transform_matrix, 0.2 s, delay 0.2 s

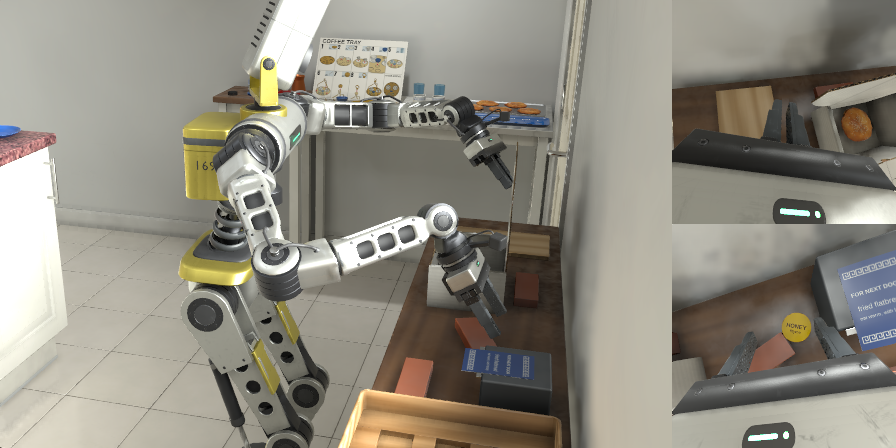R 551 -378 90, 56 -9 -83, -16 -99 0, 80. L 593 165 183, 61 -33 -72, -45 -89 3, 8. Base. Camera 448 -1672 732, -14 93 -35, 99 15 2
right matrix: 0.817 -0.158 0.555 0.551 -0.129 -0.988 -0.090 -0.378 0.562 0.002 -0.827 0.090; gripper: 0.080
left matrix: 0.650 -0.448 0.614 0.593 -0.307 -0.893 -0.328 0.165 0.695 0.025 -0.718 0.183; gripper: 0.008
base: 0.000 0.000 0.000

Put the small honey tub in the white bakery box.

right matrix: 0.817 -0.157 0.555 0.551 -0.128 -0.988 -0.090 -0.378 0.562 0.003 -0.827 0.090
left matrix: 0.519 -0.554 0.651 0.611 -0.344 -0.833 -0.434 0.138 0.782 0.001 -0.623 0.197; gripper: 0.000
